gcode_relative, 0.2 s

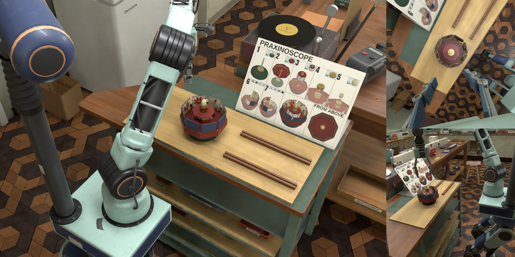R 503 107 1093, 1 0 -100, -71 -71 0, 80. Base. Camera -506 -549 1996, 61 38 -70, 53 -85 0

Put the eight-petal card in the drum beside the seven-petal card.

G91 G1 X-2.0 Y0.1 Z1.1
